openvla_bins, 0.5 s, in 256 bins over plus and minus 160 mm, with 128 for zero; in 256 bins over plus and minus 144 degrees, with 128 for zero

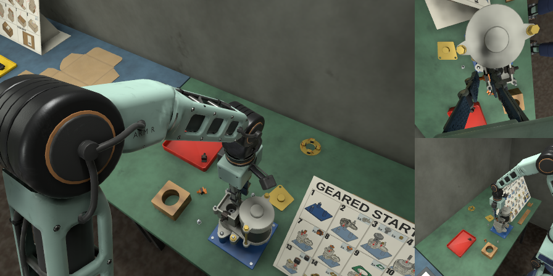R 85 145 774, 8 61 79, -57 68 -46, 23. Base. Camera 1719, -10 -61 -79

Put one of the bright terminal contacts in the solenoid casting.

129 131 132 128 128 128 26 128 128 128
